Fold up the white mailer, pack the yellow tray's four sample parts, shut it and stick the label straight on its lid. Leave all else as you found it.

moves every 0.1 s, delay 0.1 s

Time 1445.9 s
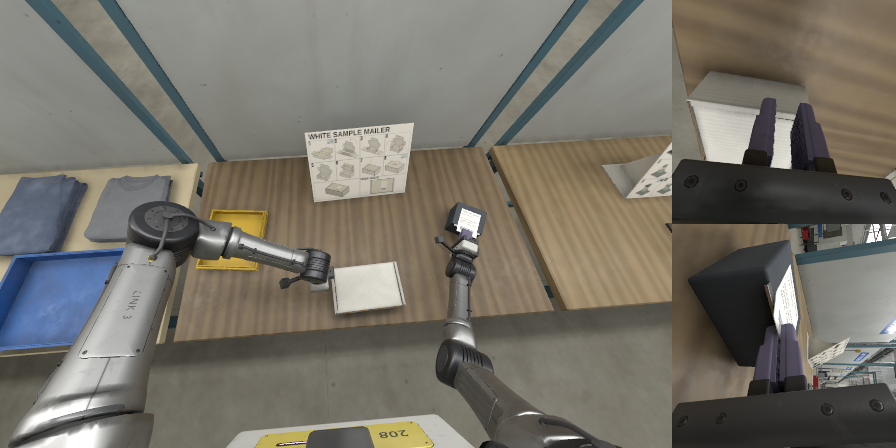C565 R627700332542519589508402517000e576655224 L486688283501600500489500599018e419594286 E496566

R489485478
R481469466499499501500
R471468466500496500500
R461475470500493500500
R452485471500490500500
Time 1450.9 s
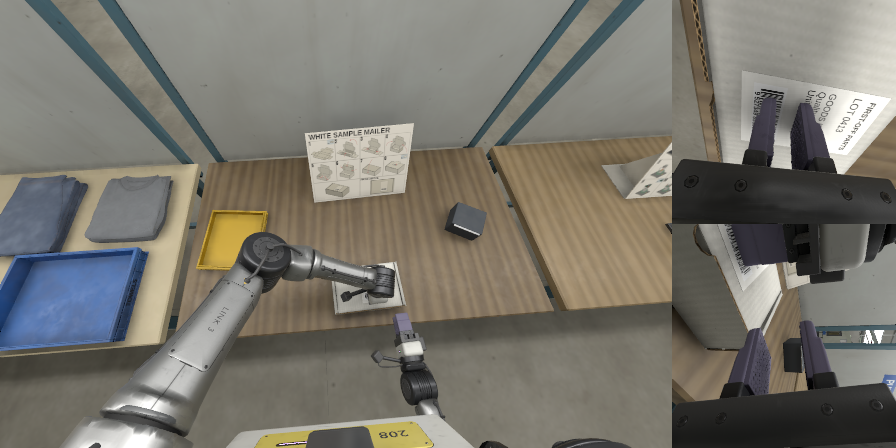C565 R552688256489521597498402520030e571633145 L531701275500600500489500599018e460613278 E496566

R505500501
hold
hold
R514497506500500500506 L491483498499498500504
R528495513500500500512 L481464496499496500514
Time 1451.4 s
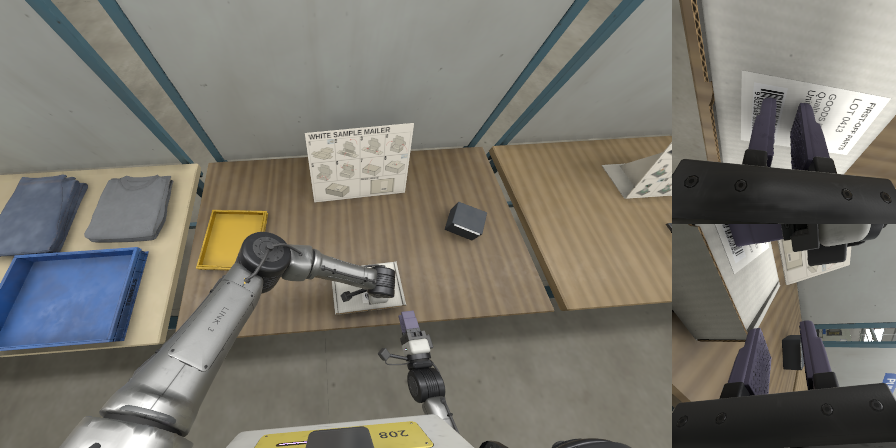C565 R555688257489521597498402521030e573633146 L530700275500600500488500599018e458612280 E496566

R534494518 L466462497500494500500
R533494518500500500517 L452472494500491500522e450480513
R532494515 L443478490500490500500e445483508
R532494516500500500505 L443480490500489500514e443484503
R533494517 L443480490499489500500
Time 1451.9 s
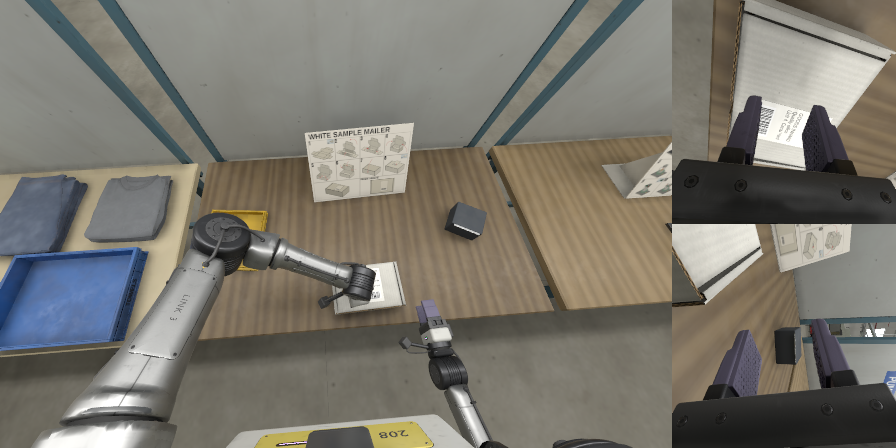C565 R573685266489521597498402521053e588634152 L507684271500600501474499597045e432602285 E496566

R533495517500500500506 L443480491499489501511
R533495516 L443480491500489501500
R531495515 L448482491500490500500e447482488
R519497509 L467489494499494500500e467486492
R506499503 Le489495497
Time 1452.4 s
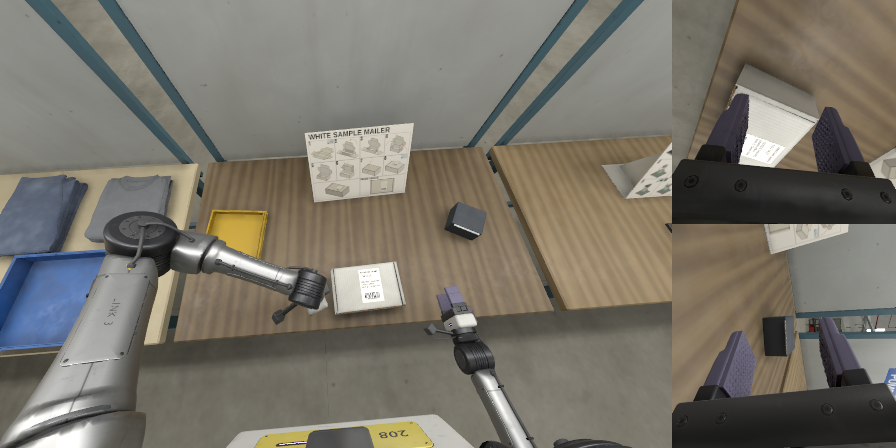C565 R590682275488521597498402521060e601632159 L479674266501600501456500590060e405594281 E496566

hold
hold
hold
hold
hold
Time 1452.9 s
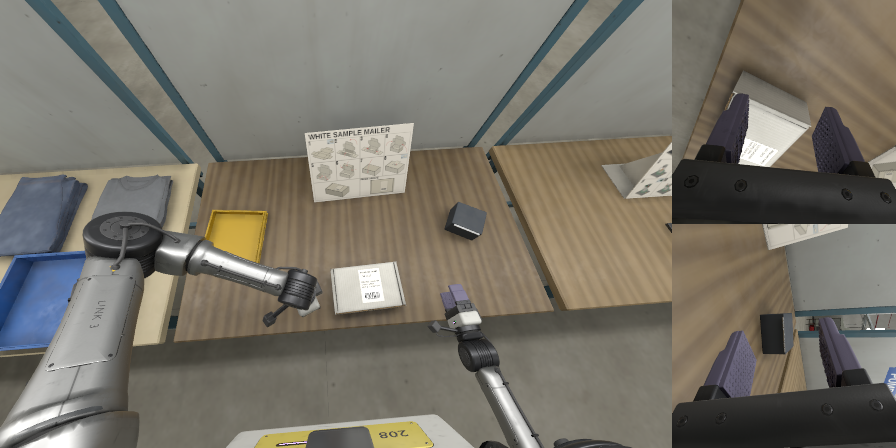C565 R590682275489521597498402521060e601632159 L478673266500600500455500589060e404594280 E496566

hold
hold
hold
hold
hold
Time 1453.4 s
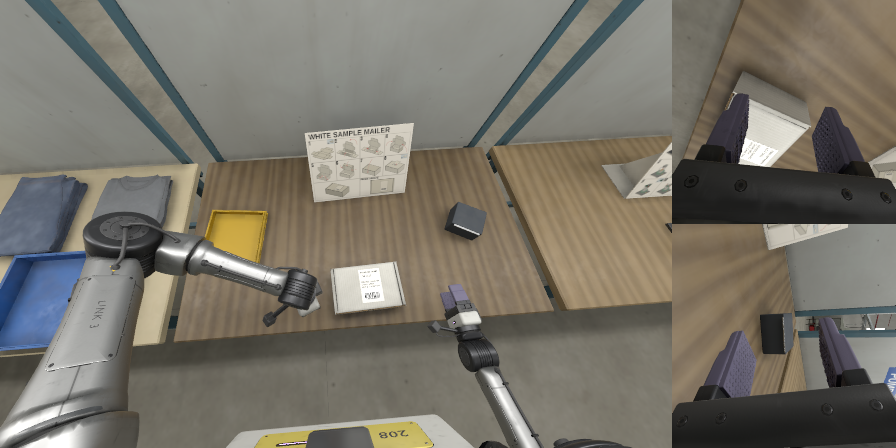C565 R590682275489521597498402521060e601632159 L478673266500600500455500590060e404594280 E496566

hold
hold
hold
hold
hold
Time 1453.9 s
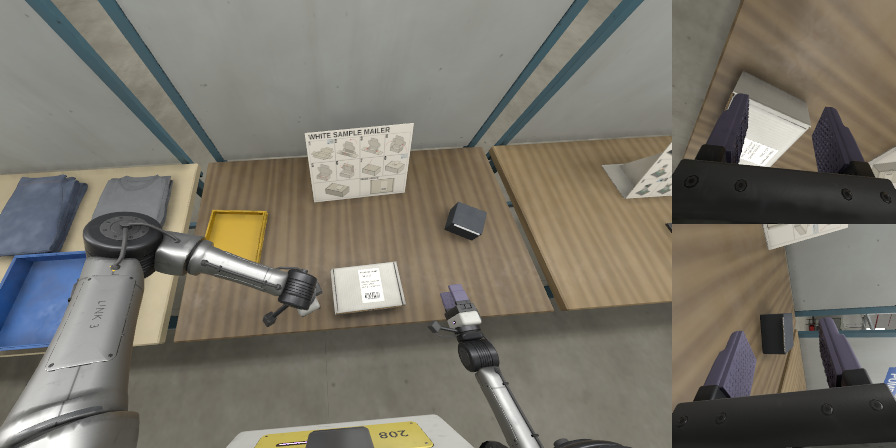C565 R590682275489521597498402521060e601632159 L478673266500600500455500590060e404594281 E496566

done
